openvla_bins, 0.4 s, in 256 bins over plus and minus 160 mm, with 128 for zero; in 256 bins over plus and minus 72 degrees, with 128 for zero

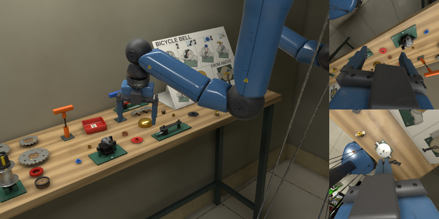R 311 -138 1363, -22 88 41, -4 -43 90, 5. L -86 28 1046, -6 85 53, -100 -8 1, 94. Base. Camera 603, -4 -90 -43

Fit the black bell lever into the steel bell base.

127 142 108 126 86 108 0 128 128 128 128 128 128 255 128 128 128
